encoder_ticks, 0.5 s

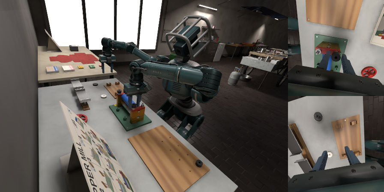R joints 132 66 -115 97 -73 101 -60, 426 -380 159, 0 -1 -100, -100 1 0, 55. L joints 120 24 -107 93 117 -85 150, 456 78 130, 0 0 -100, 100 -7 0, 36. Torso joints 269. Base. Camera 790 593 522, -53 -70 -48, -82 56 11
3546,2801,735,3155,1220,3203,1362,55,3408,2324,830,3104,3376,1081,3751,36,269,0,0,2048

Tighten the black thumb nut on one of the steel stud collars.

3548,2800,735,3155,1221,3204,1363,55,3366,2336,889,3106,3337,1042,3298,0,268,0,0,2048
